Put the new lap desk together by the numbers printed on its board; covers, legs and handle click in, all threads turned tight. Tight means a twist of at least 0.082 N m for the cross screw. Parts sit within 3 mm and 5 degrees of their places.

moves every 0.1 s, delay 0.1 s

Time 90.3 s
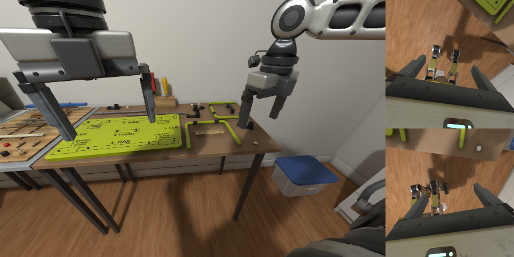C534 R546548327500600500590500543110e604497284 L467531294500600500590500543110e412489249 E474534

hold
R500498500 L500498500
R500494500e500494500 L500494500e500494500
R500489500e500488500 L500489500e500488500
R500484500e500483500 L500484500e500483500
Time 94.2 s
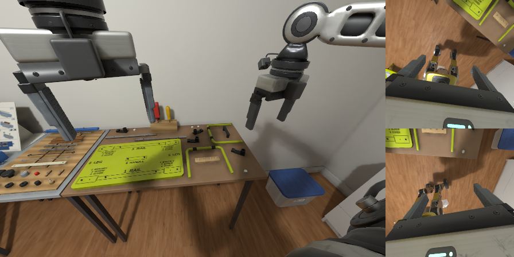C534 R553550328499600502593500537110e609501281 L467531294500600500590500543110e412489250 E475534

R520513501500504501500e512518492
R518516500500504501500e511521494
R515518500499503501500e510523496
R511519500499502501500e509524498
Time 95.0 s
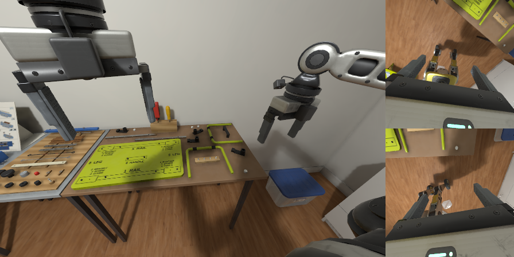C534 R565564328495600500595504529110e618520277 L467531294500600500590500543110e412489249 E475534

R495517501499496499500e500519509
R493515501500496499500e498518511
R492513502500495499500e498514510
R492511502500495498500e497510511
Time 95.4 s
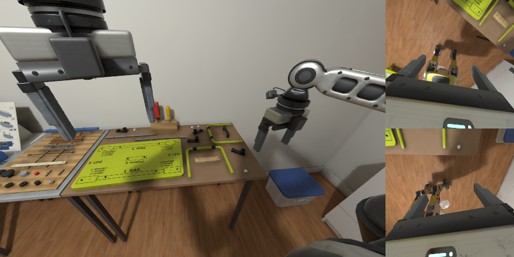C534 R563572328496600499594504534110e618529281 L467531294500600500590500543110e412489249 E475534

R493509502501496498500e497509509
R494506502501497498500e498507508
R495504501501497499500e498505507
R496503501500497499500
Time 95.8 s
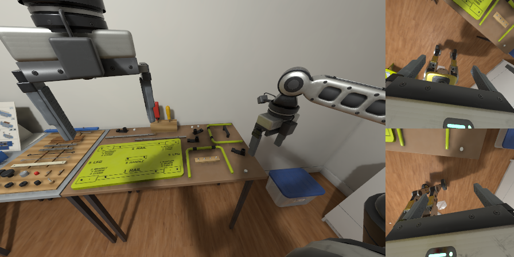C534 R560576329499600499591501540110e616533285 L467531294500600500590500543110e412489249 E475534

R498502501
hold
R500500500501500500500
hold
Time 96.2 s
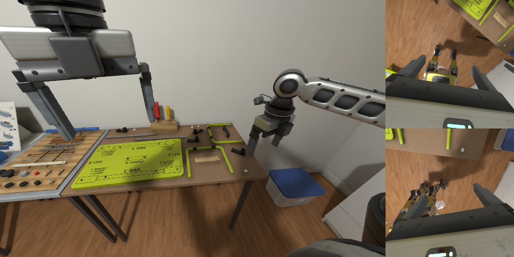C534 R559577330500600499590500543110e616534287 L467531294500600500590500543110e412489249 E475534

hold
hold
B504500495
B514500484
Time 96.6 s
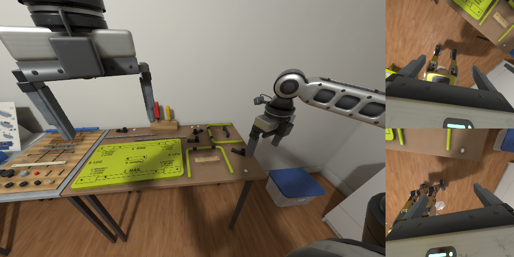C534 R559577330500600500590500543110e616534286 L467531294500600500590500543110e412489249 E475534

B527499469
R500501502 L500501503 B539498455
B549498444
R501501501 B556497436
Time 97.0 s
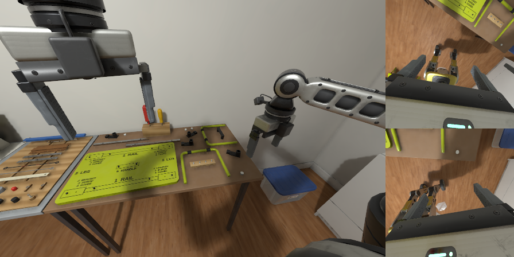C534 R559577330500600501590500543110e616533287 L467531294500600500590500543110e412489250 E475534

B561496431
B562496428
R501501500 B561496429
L501500500 B558496433
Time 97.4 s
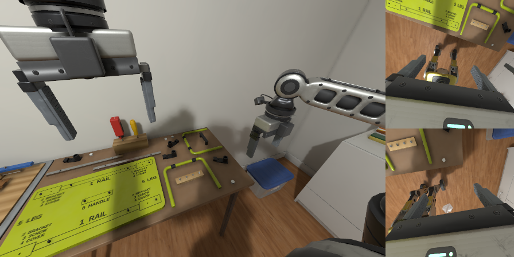C534 R559577330500600500590500543110e616533286 L468531294500600500590500543110e413489249 E475534

B552497440
R500500500 B542498450
B532499463
B520499477
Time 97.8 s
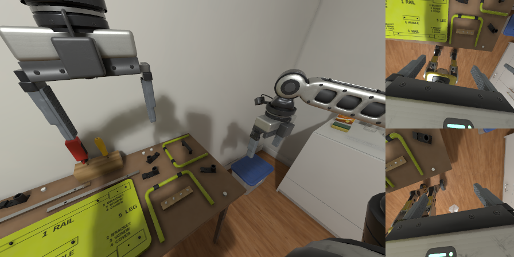C534 R559577329500600500590500543110e616533285 L468531295500600500590500543110e413489249 E475534

R499499499 L500499498 B508500490
hold
L500499497
hold
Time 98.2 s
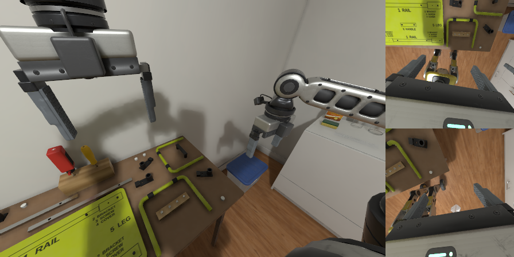C534 R559577329500600500590500543110e616533286 L468531295500600500590500543110e412489249 E474534

hold
R500500501
hold
hold
hold
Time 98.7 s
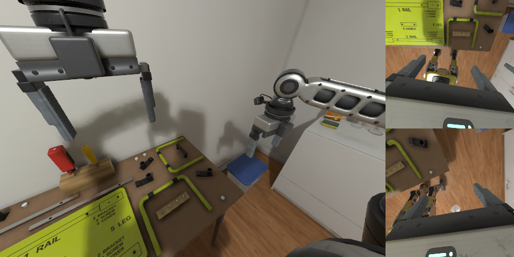C534 R559577330500600500590500543110e616534287 L467531294500600500590500543110e412489249 E474534

L493509503500495500460
L485519506500490500460
L476531509500485500460
L470538512500481500460
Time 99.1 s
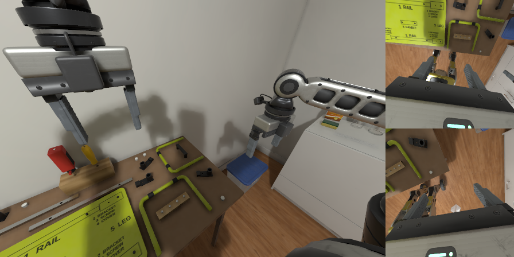C534 R559577330500600500590500543110e616534286 L463537296500600500585500552065e410490249 E474534

L466543514500478500463e481516496
L465546515500477500500e482516496
L465546515500476500500
L464546515500476500500
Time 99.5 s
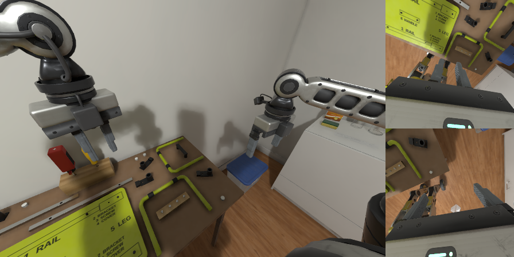C534 R559577330500600500590500543110e616534287 L448556302500600500563500577028e402498248 E474534

L464546515500476500500
L464546514501477500500
L465546515501477500500
L465546515500476500500e494520504
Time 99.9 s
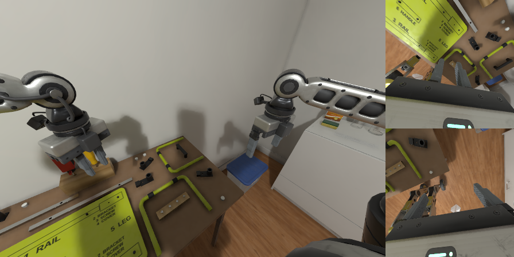C534 R559577330500600500590500543110e616534287 L431579310501600500527500596028e394510249 E474534

L464546515500476501500
L464546515500477501500
L464546515501477500500
L465546514501476500500
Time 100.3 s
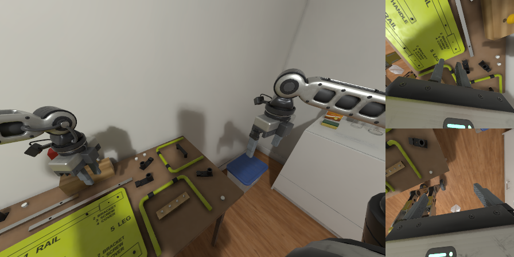C534 R559577330500600500590500543110e616534286 L417597315500600499496501600028e393518251 E474534

L465546514500476500500
L465546515500477501500
L468544514501478501500
L474540512501480500500
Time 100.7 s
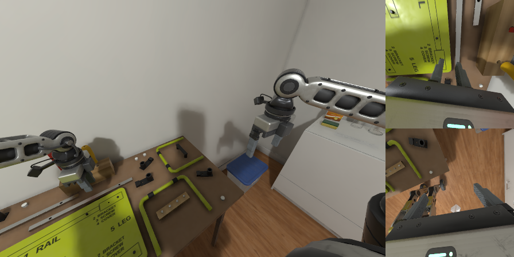C534 R559577330500600500590500543110e616534286 L400620322500600500457500590028e395535256 E475534

L484532508500485500500
L494523504500490500500
L499511502501495500500
hold
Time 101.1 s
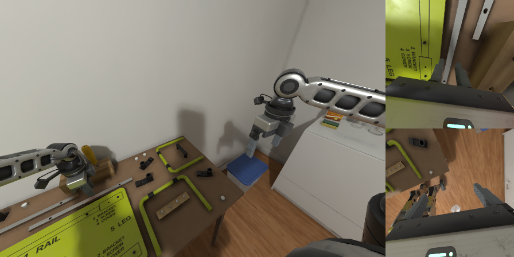C534 R559577330500600500590500543110e616534286 L395630324500600499443501582028e399543259 E474534

hold
hold
hold
L500512500
L499523499500500501500
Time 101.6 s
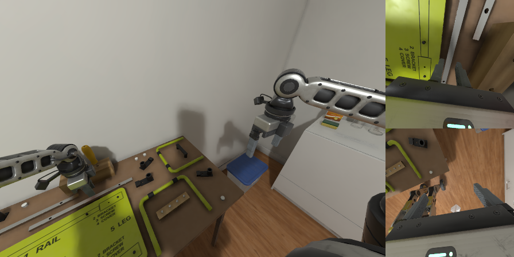C534 R559577330500600500590500543110e616534287 L395631324500600500442500582028e399545260 E475534

L500526499
L500522500
L500513500
hold
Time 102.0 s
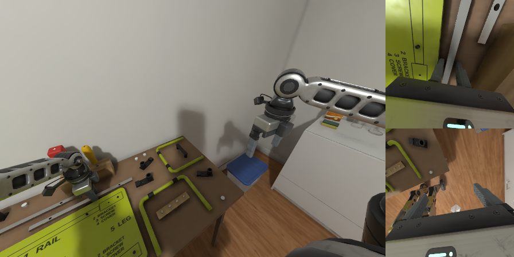C534 R559577330500600500590500543110e616534286 L395640324500600500442500582028e402551261 E475534

hold
L500500500500500500472
hold
hold
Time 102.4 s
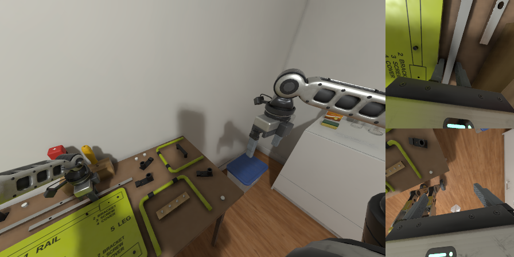C534 R559577330500600500590500543110e616534287 L395641324500600500442500582015e402552261 E474534

hold
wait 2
L500489500
L501479498e490481496
L503476485500499500500e480469487
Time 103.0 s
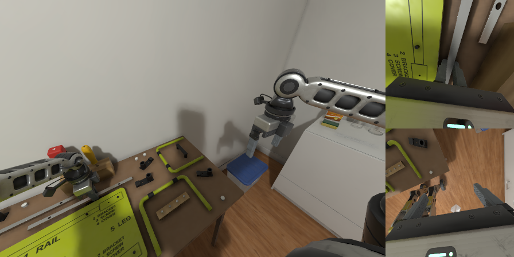C534 R559577330500600500590500543110e616534286 L395638324499600500442500582015e402550260 E475534

L508479469e471470477
L511485454e466476465
L515492444500499499500e466487457
L517496439e469491455
